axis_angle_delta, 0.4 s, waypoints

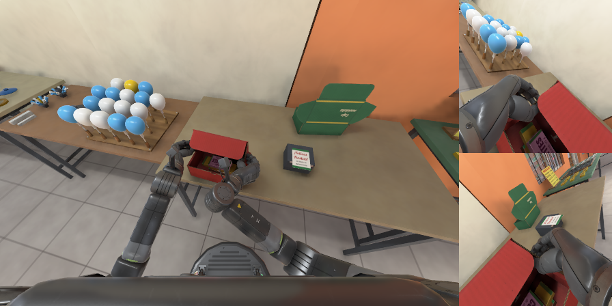R 442 -65 151, 92 5 -38, 5 -100 0, 0, tips 17 40 124, 21 55 125, 4 54 125, -12 57 121, -28 51 109. L 501 148 150, 69 -61 -39, -66 -75 -1, 1, tips 17 -43 122, 22 -60 125, 4 -58 126, -12 -56 121, -27 -55 109. Base. Head 0 50. Camera 75 1 633, 63 0 -78, 0 -100 0

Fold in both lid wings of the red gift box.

right position: -0.7 -0.1 -1.4; rotation: 0.10 -0.93 -0.35 2.8; thumb: -0.1 1.7 -0.7; index: -0.1 -1.3 -0.5; middle: 0.0 -0.6 -0.3; ring: 0.0 0.0 0.0; little: 0.0 0.0 0.0
left position: -0.6 0.2 -1.3; rotation: -0.52 -0.35 -0.78 4.5; gripper: 0.3; thumb: 0.0 0.2 0.0; index: 0.0 -0.2 0.1; middle: 0.0 -0.1 0.0; ring: 0.0 -0.2 0.0; little: 0.0 -0.2 0.0
base: 0.0 0.0 0.0
head: 0.1 -0.2
